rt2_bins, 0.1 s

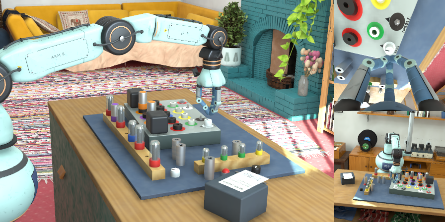R 696 97 118, 1 0 -100, 94 -33 1, 0, tips 0 -4 146, 4 4 146, -6 4 146. Base. Camera -61 -1370 646, 36 88 -31, 93 -37 1

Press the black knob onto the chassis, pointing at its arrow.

0 129 112 131 129 126 125 230 128 109 134 149 140 138 108 140 137 128 128 128
